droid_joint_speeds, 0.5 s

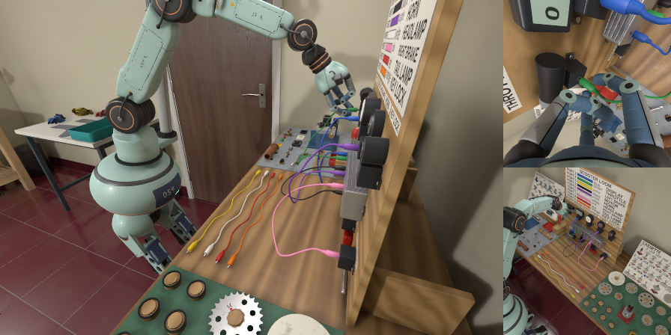R joints -17 23 81 -7 28 -150, 666 193 1125, 62 16 -77, -78 22 -58, 29, tips 0 28 102, 17 9 146, -17 9 146. Torso joints 268. Base. Camera 658 -554 1305, -35 80 -48, 92 38 -4

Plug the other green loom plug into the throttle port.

[-0.02, -0.14, 0.35, -0.28, -0.44, 0.19, 0.80, 0.000, 0.000, 0.000, 0.000, 0.000, 0.000, 0.000, 0.000, 0.000, 0.000, 0.000, 0.000, 0.000]
